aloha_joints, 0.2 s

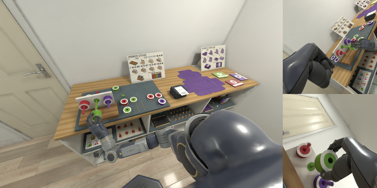R joints 17 29 -95 70 -99 -77 87, 540 13 126, 97 -25 -1, 14 48 86, 56, tips 16 9 124, 24 80 125, 6 80 125, -10 42 56, -22 41 51. L joints 69 66 -28 87 104 -103 -38, 438 344 348, 24 -35 -91, -52 74 -42, 0, tips 21 -44 80, 18 -47 124, 6 -44 74, -10 -40 66, -22 -39 60. Torso joints 585. Base. Head -33 42. Camera 103 -43 633, 62 -40 -67, -54 -84 0
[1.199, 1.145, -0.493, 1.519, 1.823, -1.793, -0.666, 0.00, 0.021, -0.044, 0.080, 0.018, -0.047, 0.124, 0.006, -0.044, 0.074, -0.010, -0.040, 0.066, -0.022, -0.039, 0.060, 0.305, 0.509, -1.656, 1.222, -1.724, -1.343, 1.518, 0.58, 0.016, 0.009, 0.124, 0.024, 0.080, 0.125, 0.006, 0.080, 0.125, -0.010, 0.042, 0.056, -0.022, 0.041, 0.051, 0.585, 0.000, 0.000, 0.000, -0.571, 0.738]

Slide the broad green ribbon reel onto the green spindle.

[1.199, 1.145, -0.493, 1.518, 1.822, -1.793, -0.667, 0.00, 0.021, -0.044, 0.081, 0.017, -0.048, 0.124, 0.006, -0.043, 0.074, -0.010, -0.040, 0.066, -0.022, -0.039, 0.060, 0.262, 0.528, -1.625, 1.172, -1.722, -1.360, 1.543, 0.43, 0.016, 0.029, 0.122, 0.023, 0.070, 0.124, 0.006, 0.069, 0.123, -0.010, 0.043, 0.056, -0.021, 0.040, 0.051, 0.585, 0.000, 0.000, 0.000, -0.571, 0.738]
